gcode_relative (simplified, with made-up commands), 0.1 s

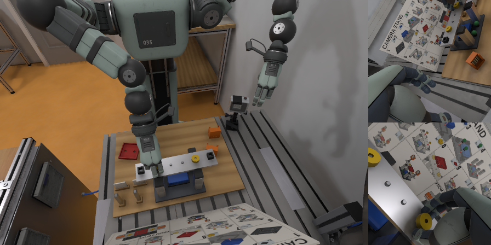R 565 -68 133, -1 -1 -100, 100 5 -1, 24, tips 13 21 104, 20 58 105, 5 58 105, -8 35 48. L 436 294 225, 0 1 -100, -86 52 0, 44, tips 13 -11 104, 20 -68 105, 5 -68 105, -8 -34 55. Base. Camera 844 -40 635, -65 13 -75, 20 98 0

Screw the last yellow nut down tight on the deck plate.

T1 G91 G1 X-0.7 Y-0.6 Z-0.2 A0.3 B0.1 C12.6 S26.5
T2 G91 G1 X0.0 Y0.0 Z0.0 A0.0 B0.0 C0.0 S44.6
